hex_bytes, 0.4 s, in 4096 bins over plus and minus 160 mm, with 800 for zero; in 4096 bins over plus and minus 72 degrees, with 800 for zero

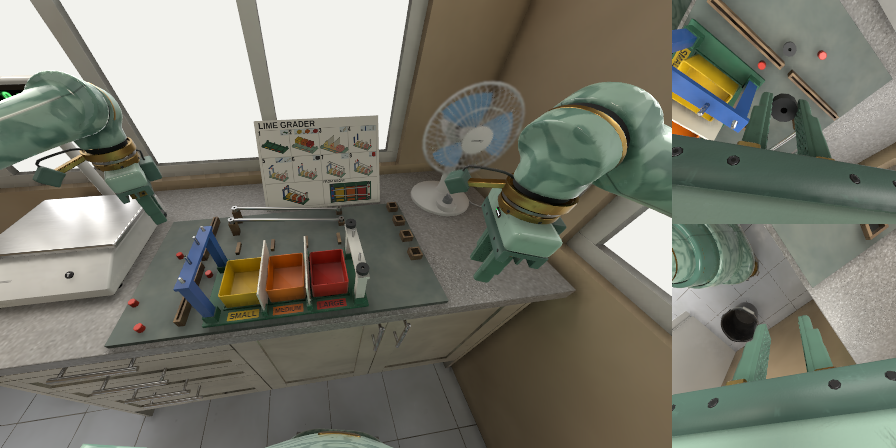R 236 300 216, 0 100 1, 28 -1 96, 31. L -378 313 356, -1 100 1, -62 -2 79, 24. Base. Camera 533, 0 69 72, 100 0 0

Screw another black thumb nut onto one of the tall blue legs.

800800800800800800B878594ED7DA807802389FFF800800800
